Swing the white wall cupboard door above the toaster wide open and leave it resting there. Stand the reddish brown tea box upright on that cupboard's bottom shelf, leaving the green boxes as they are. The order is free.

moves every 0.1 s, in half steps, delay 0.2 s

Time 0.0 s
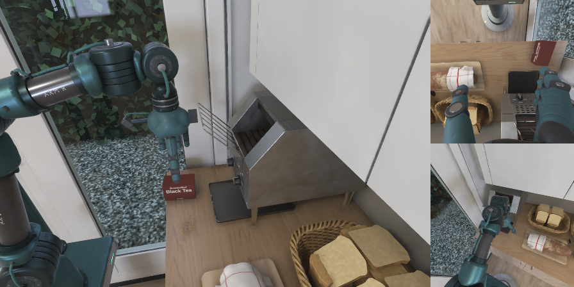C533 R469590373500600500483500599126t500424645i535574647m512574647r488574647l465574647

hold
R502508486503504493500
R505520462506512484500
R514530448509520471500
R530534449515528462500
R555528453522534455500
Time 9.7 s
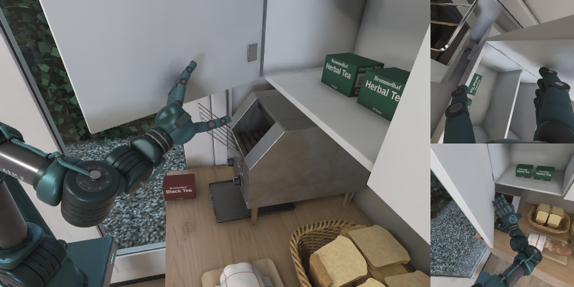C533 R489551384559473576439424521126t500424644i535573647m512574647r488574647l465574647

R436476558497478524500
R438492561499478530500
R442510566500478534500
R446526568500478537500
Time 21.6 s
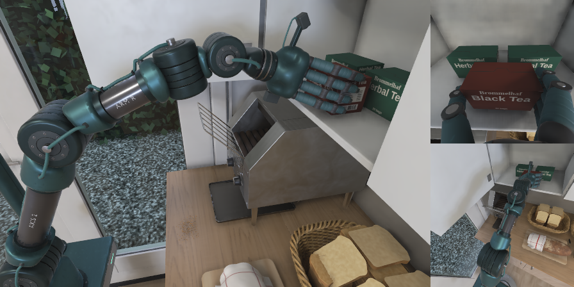C533 R559545375592533520521501402126t500423643i535567647m512569647r488567647l465567647

hold
Rt500504502i500499500m500498501r500497501
Rt500501500i500500501m500500501r500500501l500500501
Rt500499500i500501500m500501500r500501500l500501500
Ri500501500l500501500
Rt500499501i500501500m500499501r500501500l500501500
Rt500500501i500502500m500500501l500502500
Rt500498499i500505499m500504499r500505500l500505499
Rt500498498i500509497m500506497r500511497l500509497
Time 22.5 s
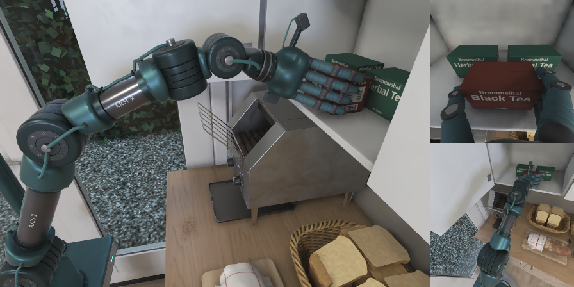C533 R559545375592533520521500402126t500419642i535568648m512572646r488569647l465568648

Ri500508497m500506497l500508497
R500500500t500499498r500505497
Rt500501500m500501500
Rt500502501i500502499
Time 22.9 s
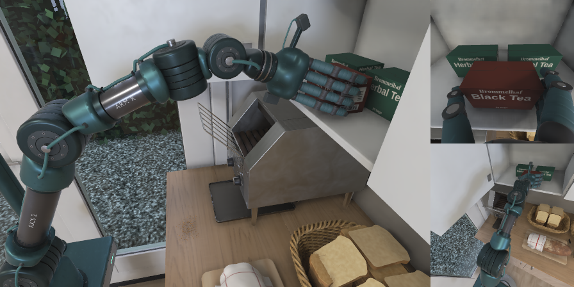C533 R559545375592533520521501402126t500417641i535576645m512578644r488578645l465576646

Rl500501499
Rm500499500
R489496498t500498499i500503498m500502498r500503499l500504498
R472492495i500503498m500503498l500504498
R443484489i500503498r500503498
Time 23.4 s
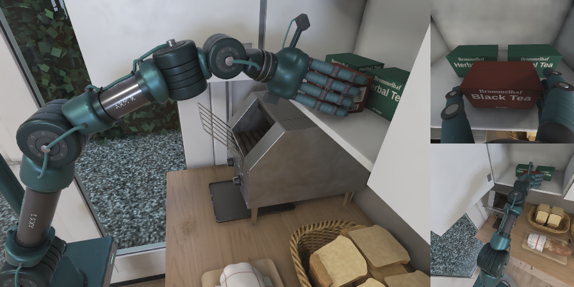C533 R559545375592533520521501402126t500418641i535579644m512579644r488579644l465578644

R415478485r500501499
R391474482
R377474480
R377478480
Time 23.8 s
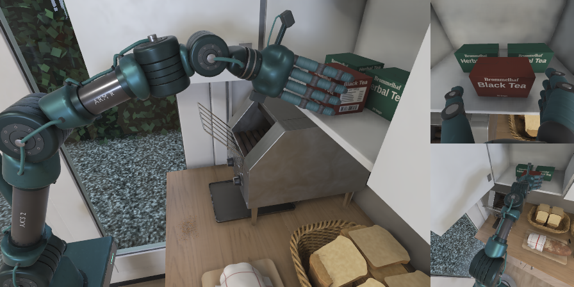C533 R549542374592533520521501402126t500417640i535582642m512582642r488582642l465582642

R382482479
R401488482
R423488486
R453494492
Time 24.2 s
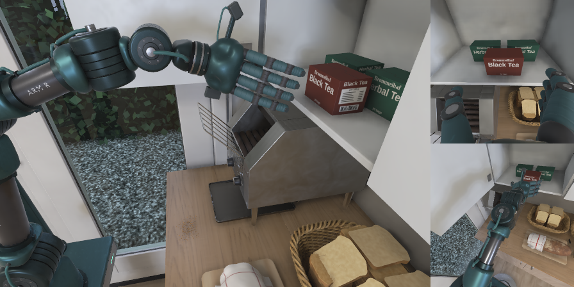C533 R525538370592532520521501402126t500417640i535582642m512582642r488582642l465582642

R478496496
hold
hold
hold
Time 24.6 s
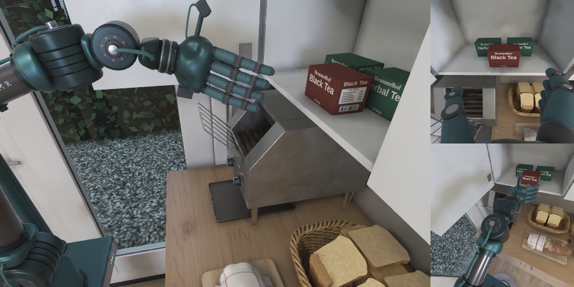C533 R513536368592533520521501402126t500416640i535582642m512582642r488582642l465582642

hold
hold
hold
hold
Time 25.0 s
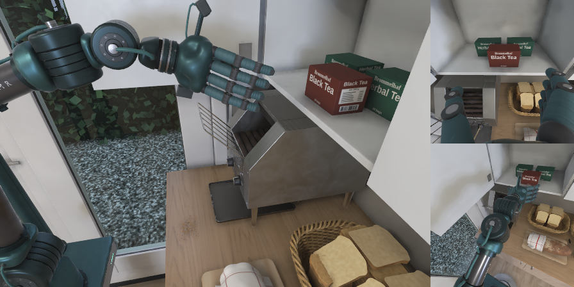C533 R514536368592533520521501402126t500416640i535582642m512582642r488582642l465582642

hold
hold
hold
hold
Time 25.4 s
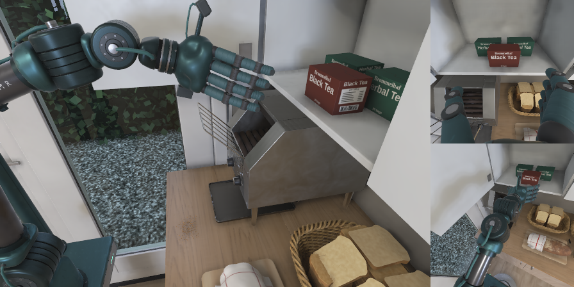C533 R514536368592533520521501402126t500416640i535582642m512582642r488582642l465582642

done
